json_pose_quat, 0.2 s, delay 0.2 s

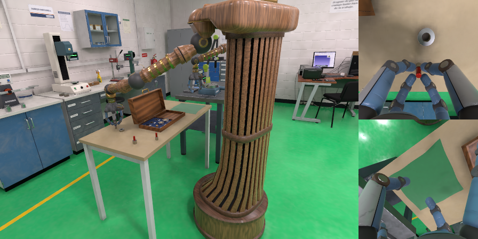R 647 -231 201, 0 -1 -100, 82 58 0, 60, tips 0 -40 179, 146 0 157, 0 40 179, -146 0 158. L 728 596 51, 0 0 -100, -93 38 0, 23, tips 0 21 178, 21 0 178, 0 -21 178, -21 0 178. Base. Camera -815 1125 641, 74 -57 -35, -62 -78 -4
{"right": {"position": [0.647, -0.231, 0.201], "rotation": [0.002, 0.461, 0.887, -0.003], "gripper": 0.060, "thumb": [0.000, -0.040, 0.179], "index": [0.146, 0.000, 0.157], "middle": [0.000, 0.040, 0.179], "ring": [-0.146, 0.000, 0.158]}, "left": {"position": [0.728, 0.596, 0.051], "rotation": [0.001, 0.558, -0.830, 0.002], "gripper": 0.023, "thumb": [0.000, 0.021, 0.178], "index": [0.021, 0.000, 0.178], "middle": [0.000, -0.021, 0.178], "ring": [-0.021, 0.000, 0.178]}, "base": [0.000, 0.000, 0.000]}

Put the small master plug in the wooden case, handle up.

{"right": {"position": [0.648, -0.231, 0.200], "rotation": [0.001, 0.461, 0.887, -0.002], "index": [0.147, 0.000, 0.157], "ring": [-0.145, 0.000, 0.158]}, "left": {"position": [0.728, 0.597, 0.051], "gripper": 0.011, "thumb": [0.000, 0.014, 0.179], "index": [0.023, 0.000, 0.179], "middle": [0.000, -0.014, 0.179], "ring": [-0.025, 0.000, 0.179]}}
